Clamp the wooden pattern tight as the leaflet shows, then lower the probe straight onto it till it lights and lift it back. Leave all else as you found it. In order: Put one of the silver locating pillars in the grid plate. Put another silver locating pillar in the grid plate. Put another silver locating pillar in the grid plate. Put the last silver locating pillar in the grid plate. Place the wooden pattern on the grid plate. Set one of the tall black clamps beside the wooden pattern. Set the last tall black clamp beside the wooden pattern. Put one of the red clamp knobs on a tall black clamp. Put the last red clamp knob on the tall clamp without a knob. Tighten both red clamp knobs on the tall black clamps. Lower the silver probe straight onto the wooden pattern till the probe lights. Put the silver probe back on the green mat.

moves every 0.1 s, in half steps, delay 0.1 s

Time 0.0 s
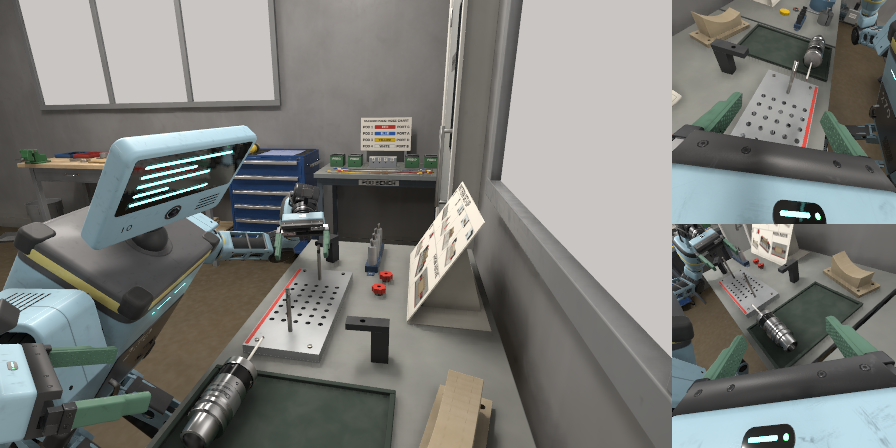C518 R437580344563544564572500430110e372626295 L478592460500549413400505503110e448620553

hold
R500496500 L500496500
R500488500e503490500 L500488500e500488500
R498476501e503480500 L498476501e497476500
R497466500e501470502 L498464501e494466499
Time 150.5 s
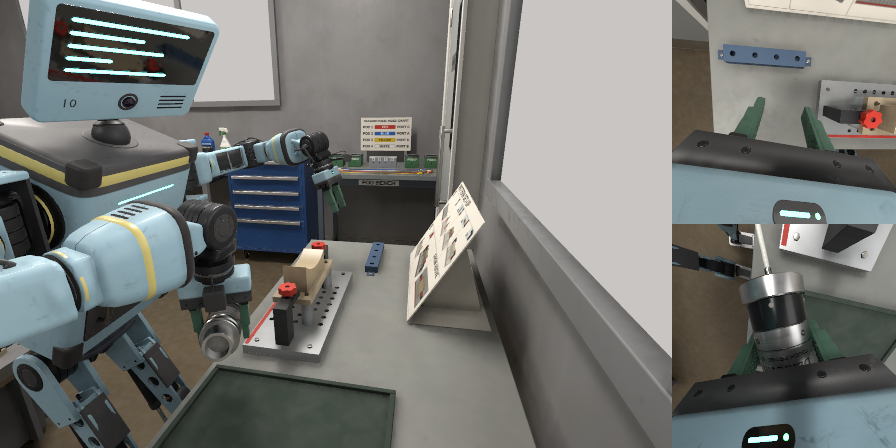C518 R450597388499600507597500524063e409545318 L503583533534593486463500407051e422544586

R501440542476456491500e555450554
R503440542476456488500e548454552
R505442541478456487500e541452552
R505444541479454485500e534452550
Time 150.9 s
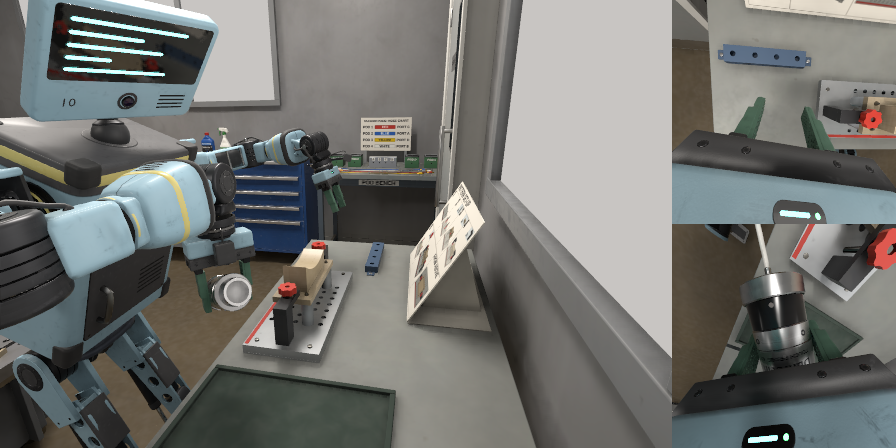C518 R451586397508599490583499555063e421536329 L503583533534593486463500407051e422543586

R506444542480454483500e527454544
R509446543482456479500e523458545
R510446545483456477500e518460541
R510448545485456479500e514462539
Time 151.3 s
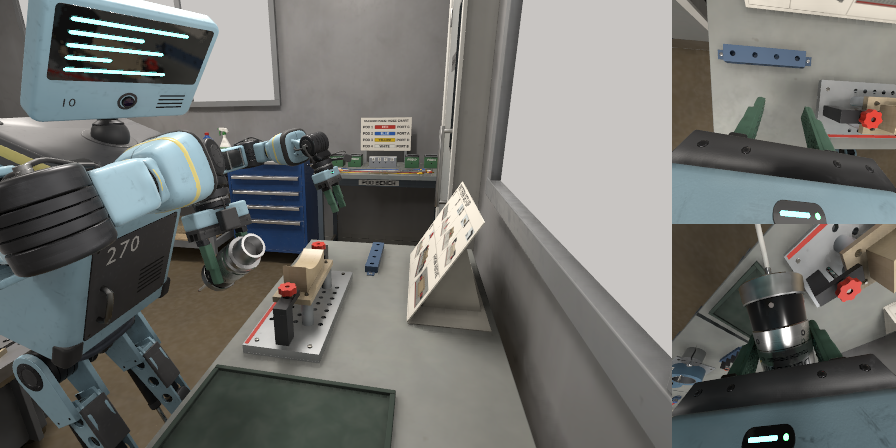C518 R453576406526595481559499581063e428527339 L503583533534593486463500407051e422544586

R513450545486456478500e508462531
R515450548489456475500e504466526
R517448550494456475500e501470522
R518452551494456475500e499474516
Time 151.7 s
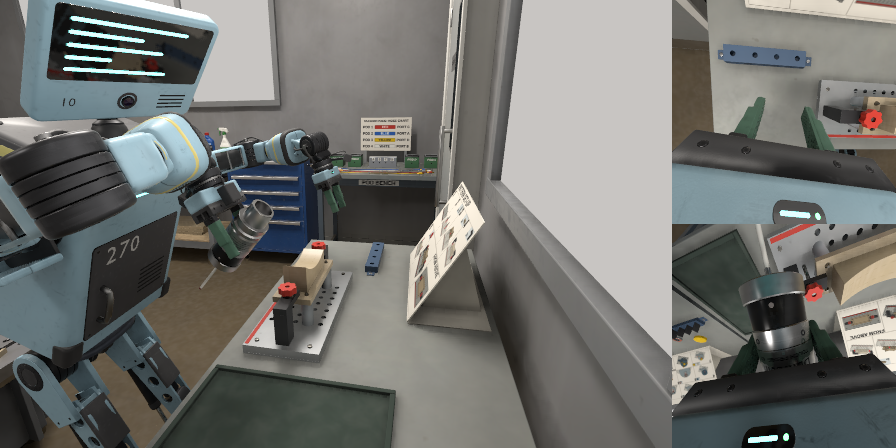C518 R458566417551585488524500597063e430518348 L503583533534593486463500407051e422544586

R521454552496456474500e499482508
R522452553498456474500e498488507
R524454557501456474500e498494497
R525456558504454475500e499506491
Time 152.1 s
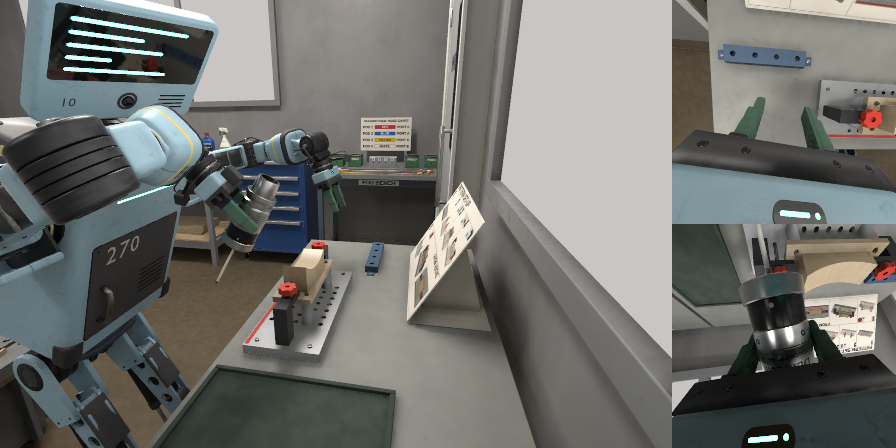C518 R463558429567574506490501600063e430516350 L503583533534593486463500407051e422543586

R528458559507454475500e498510487
R530460558508456474500e499516486
R534458560511456475500e502524486 Le499504498
R536462563513456478500e503530488 L498500501
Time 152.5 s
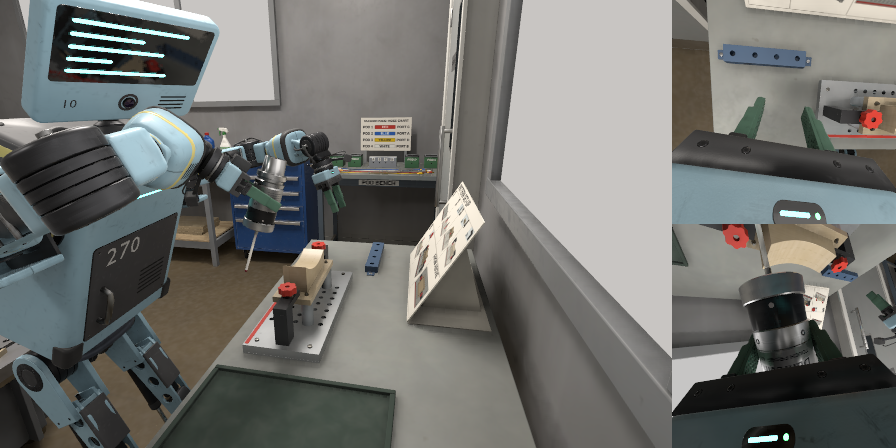C518 R470551443573560534457501590063e431521348 L503583533534593486463500407051e422544586

R538462566516456478500e506534491
R540466568518454477500e509542496
R542472571519456479500e514542505
R539476570520458483500e516538515
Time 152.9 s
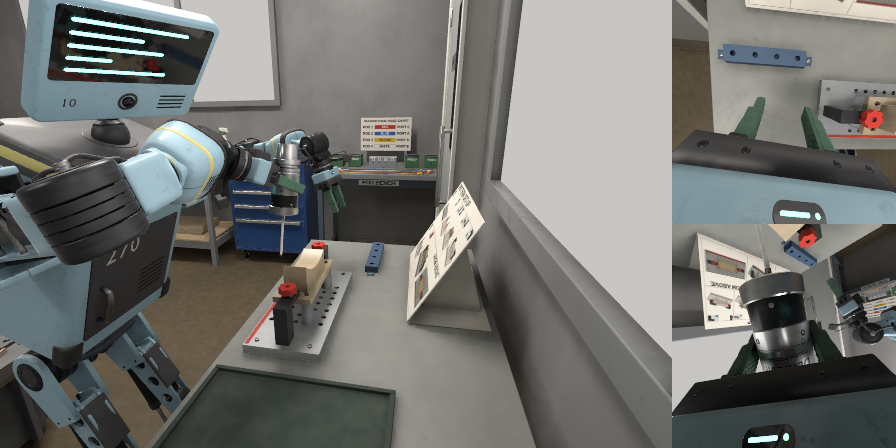C518 R480546458565543563429501571063e433529348 L503583533534593486463500407051e422544586

R530498558516464488500e515540514
R520514537513474491500e511540509
R509524516e507534502
R501520502504496499500e502526499
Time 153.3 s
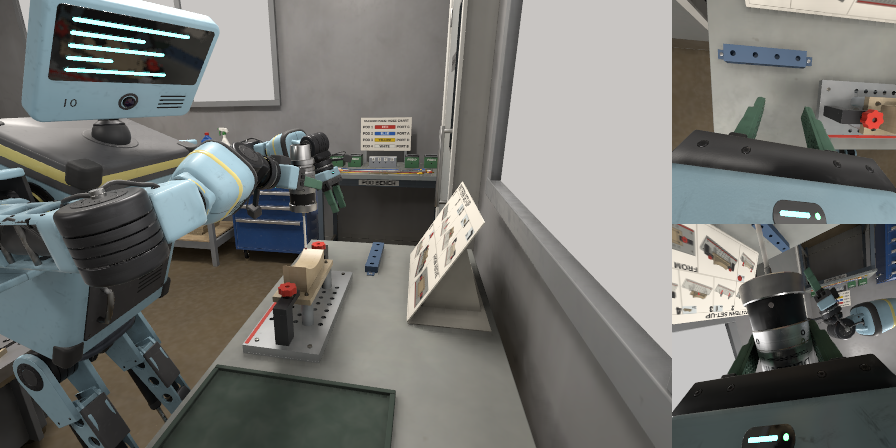C518 R485550467553533578417502556063e436537351 L503583534534593486463500407051e422544586

R496510498e499516496
R496500498e499506498
R497500500e499502498
R497494500e499498498
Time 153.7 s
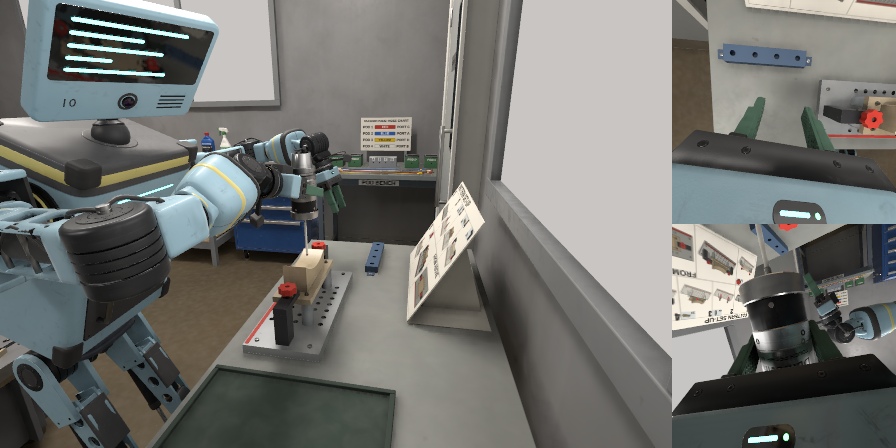C518 R485553467553532578417501555063e436540350 L503583533534593486463500407051e422544586

Re500498500
hold
hold
hold
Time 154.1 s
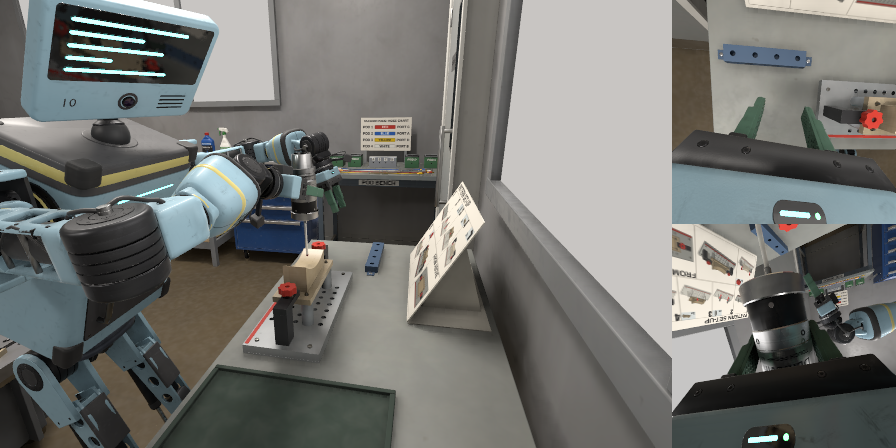C518 R485553467553533579417501555063e436540350 L503583533534593486463500407051e422544586

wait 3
R496490498
hold
R496490498
hold
hold
R497494500502500499500
R499496498
